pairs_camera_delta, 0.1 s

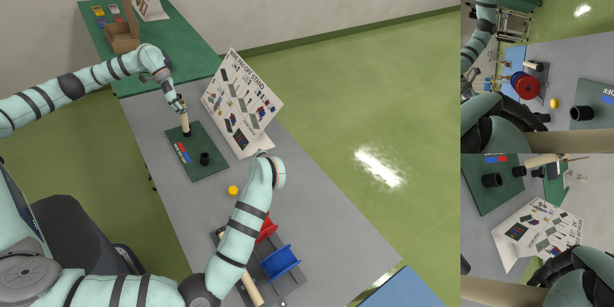R 122 41 744, 49 34 80, -37 -75 55, 22, tips 13 21 104, 18 56 105, 3 55 105. L -179 -169 906, 43 44 79, -29 -76 58, 22, tips 12 -21 104, 18 -56 105, 3 -54 105. Base. Camera 833, 9 -62 -78

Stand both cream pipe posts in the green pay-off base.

R: position x=-37 y=-31 z=+10 rotation rx=+1.2 ry=-5.6 rz=-6.6 grip=-15 thumb thumb_x=+1 thumb_y=+14 thumb_z=-4 index index_x=+0 index_y=-9 index_z=-3 middle middle_x=+0 middle_y=-4 middle_z=-1 | L: position x=+1 y=-30 z=+24 rotation rx=+1.2 ry=-4.6 rz=-5.6 grip=-15 thumb thumb_x=+1 thumb_y=-13 thumb_z=-4 index index_x=+0 index_y=+9 index_z=-3 middle middle_x=+0 middle_y=+4 middle_z=-2 | base forward=+0 left=+0 turn_left=+0.0
